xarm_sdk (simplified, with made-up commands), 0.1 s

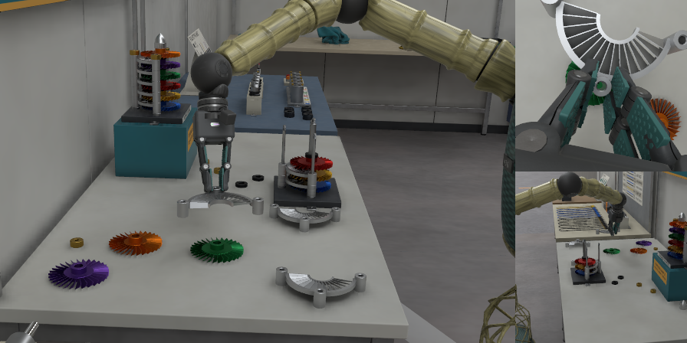R 807 87 149, -10 39 -92, 96 27 1, 18. Base. Camera 638 1351 579, 6 -95 -30, -100 -8 3
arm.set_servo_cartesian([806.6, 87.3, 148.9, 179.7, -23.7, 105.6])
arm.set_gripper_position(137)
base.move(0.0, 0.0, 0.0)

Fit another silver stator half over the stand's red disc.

arm.set_servo_cartesian([793.7, 37.8, 166.7, 180.4, -23.9, 114.3])
arm.set_gripper_position(0)
